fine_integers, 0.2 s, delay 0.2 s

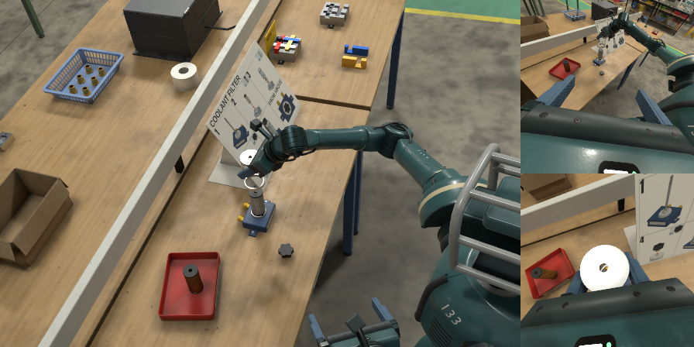R 558 -464 235, 64 -26 -72, -37 -93 0, 57. L 318 82 435, 28 -85 -44, -96 -29 -3, 110. Base. Camera 355 577 1390, 11 -66 -75, -99 -6 -9
55755,-46414,23537,27408,-5158,11017,5671,31844,8188,43493,17959,-13495,11449,11000,0,0,0

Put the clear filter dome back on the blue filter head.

55779,-46423,21359,27403,-5160,11019,4939,31830,8195,43496,17958,-13495,11450,11000,0,0,0
